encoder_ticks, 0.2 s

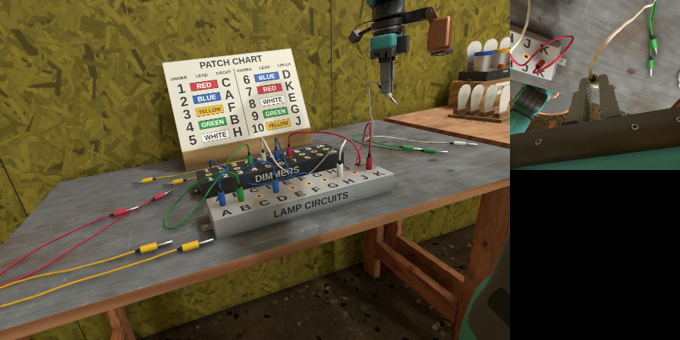R joints 37 -10 102 -3 89 123, 446 -298 212, -4 -2 -100, 35 -94 1, 12. Camera 4 355 312, 81 -46 -36, -53 -84 -11
2464,1932,3213,2019,3057,3447,12

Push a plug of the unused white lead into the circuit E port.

2385,1897,3245,2106,2997,3521,0
